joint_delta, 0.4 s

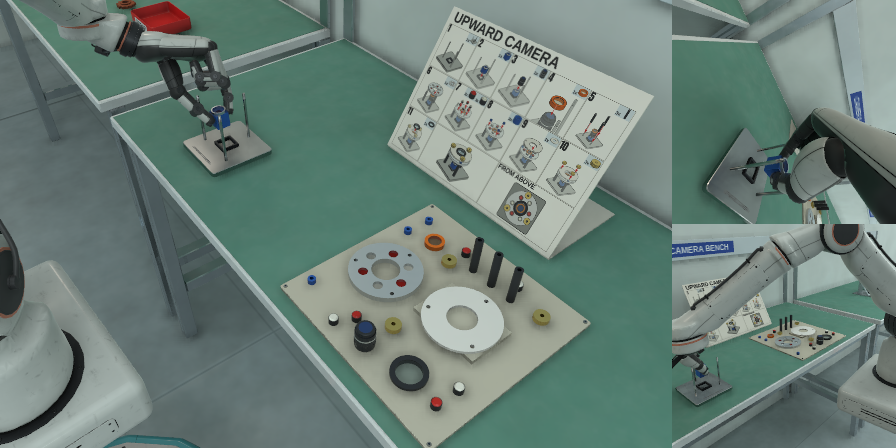R joints -53 40 88 -87 81 60, 589 362 89, 13 -53 -84, 98 -6 19, 11, tips 22 43 176, 22 87 178, 10 64 89, -15 61 79, -31 59 72. Torso joints 503. Camera 101 -565 720, 48 56 -68, 76 -65 0

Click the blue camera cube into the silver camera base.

R500530505494479543489t503532489i505470488m500500500r500500500l501500500
